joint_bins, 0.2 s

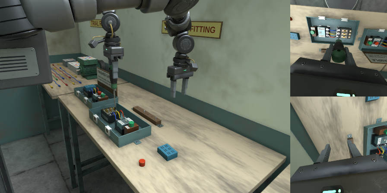R joints 101 9 -123 71 -64 20 60, 618 -149 982, 0 0 -100, -100 -7 0, 54. L joints 115 1 -110 119 -62 13 22, 392 21 1054, 0 0 -100, 9 100 0, 34. Torso joints 804. Camera 73 -736 1272, 50 78 -36, 85 -53 2

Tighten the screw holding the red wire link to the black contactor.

128 128 128 128 128 128 128 126 125 131 131 126 123 126 214 1 127
